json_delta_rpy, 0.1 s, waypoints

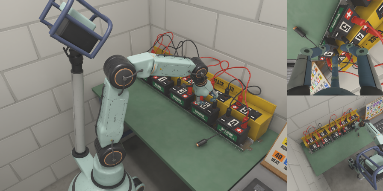R 499 -85 228, 42 1 -91, 91 0 42, 33, tips 0 -24 146, 21 13 146, -21 12 146. Base. Camera -265 -625 949, 45 65 -61, 80 -60 -5

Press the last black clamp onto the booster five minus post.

{"arm": {"position": {"x": -41.3, "y": -20.6, "z": -1.7}, "rotation": {"roll": 0.0, "pitch": 12.1, "yaw": -4.3}, "grip": 0.30, "thumb": {"thumb_x": 0.0, "thumb_y": -4.9, "thumb_z": 1.2}, "index": {"index_x": 4.7, "index_y": 2.0, "index_z": 0.7}, "middle": {"middle_x": -4.3, "middle_y": 2.2, "middle_z": 0.8}}, "base": {"forward": -0.1, "left": -0.4, "turn_left": 0.0}}
